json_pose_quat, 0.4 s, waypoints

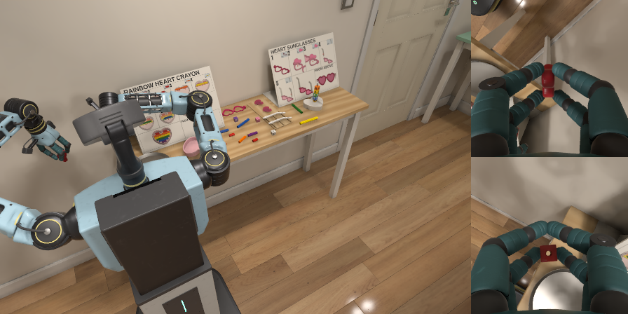R 545 44 206, 61 24 -76, 47 -87 10, 0, tips 19 -8 127, 19 4 126, -19 14 130, -19 -17 131. L 471 211 202, 13 -12 -98, 69 72 0, 8, tips 18 10 131, 19 -14 131, -19 -13 130, -19 11 131. Base. Camera -567 -2 923, 66 -32 -68, -47 -88 -4
{"right": {"position": [0.545, 0.044, 0.206], "rotation": [0.041, -0.904, -0.247, -0.346], "gripper": 0.000, "thumb": [0.019, -0.008, 0.127], "index": [0.019, 0.004, 0.126], "middle": [-0.019, 0.014, 0.130], "ring": [-0.019, -0.017, 0.131]}, "left": {"position": [0.471, 0.211, 0.202], "rotation": [0.081, 0.372, 0.924, -0.032], "gripper": 0.008, "thumb": [0.018, 0.010, 0.131], "index": [0.019, -0.014, 0.131], "middle": [-0.019, -0.013, 0.130], "ring": [-0.019, 0.011, 0.131]}, "base": [0.000, 0.000, 0.000]}

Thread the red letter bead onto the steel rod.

{"right": {"position": [0.534, 0.050, 0.226], "rotation": [0.075, -0.886, -0.306, -0.340], "thumb": [0.019, -0.003, 0.125], "index": [0.019, -0.003, 0.122], "middle": [-0.019, -0.006, 0.121], "ring": [-0.019, 0.004, 0.121]}, "left": {"position": [0.471, 0.210, 0.202], "gripper": 0.000, "thumb": [0.019, 0.001, 0.126], "index": [0.019, 0.004, 0.123], "middle": [-0.019, 0.004, 0.123], "ring": [-0.019, -0.006, 0.122]}}
